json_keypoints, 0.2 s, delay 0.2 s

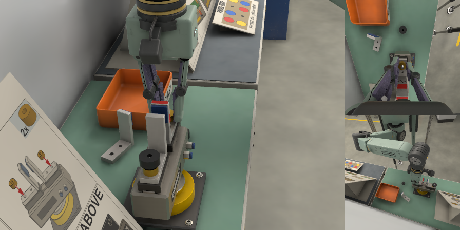R 664 174 124, 0 0 -100, -98 18 0, 17. Camera 638 784 523, 3 -83 -56, -100 0 -5
{"arm": {"points": [663.9, 174.0, 243.5, 682.1, 170.7, 123.5, 645.6, 177.6, 123.5]}}

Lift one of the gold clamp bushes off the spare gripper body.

{"arm": {"points": [655.7, 169.7, 273.3, 665.7, 168.1, 153.3, 645.8, 171.8, 153.3]}}
